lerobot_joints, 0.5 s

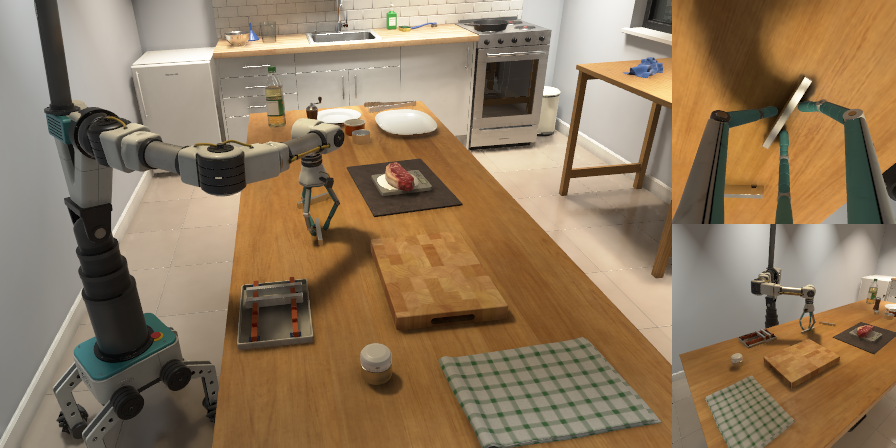R joints 100 82 -97 94 -92 85 49, 488 -485 24, 2 -2 -100, -80 60 -3, 41, tips 0 -18 199, 27 16 200, -27 16 200. Torso joints 260. Base. Camera -413 -1569 783, 59 66 -47, 73 -68 -4
{"j1.pos": 99.9, "j2.pos": 82.1, "j3.pos": -97.4, "j4.pos": 94.1, "j5.pos": -91.9, "j6.pos": 84.6, "j7.pos": 48.8, "grip.pos": 23, "thumb_x.pos": 0.0, "thumb_y.pos": -18.0, "thumb_z.pos": 199.5, "index_x.pos": 27.1, "index_y.pos": 15.6, "index_z.pos": 199.7, "middle_x.pos": -26.6, "middle_y.pos": 15.7, "middle_z.pos": 199.5, "t1.pos": 260.5, "forward.pos": 0.0, "left.pos": 0.0, "turn_left.pos": 0.0}

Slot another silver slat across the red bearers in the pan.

{"j1.pos": 99.8, "j2.pos": 82.0, "j3.pos": -98.8, "j4.pos": 93.8, "j5.pos": -92.0, "j6.pos": 83.2, "j7.pos": 48.8, "grip.pos": 18, "thumb_x.pos": 0.0, "thumb_y.pos": -6.0, "thumb_z.pos": 199.5, "index_x.pos": 21.1, "index_y.pos": 12.6, "index_z.pos": 199.7, "middle_x.pos": -21.6, "middle_y.pos": 11.7, "middle_z.pos": 199.5, "t1.pos": 260.8, "forward.pos": 0.1, "left.pos": 0.0, "turn_left.pos": 0.0}
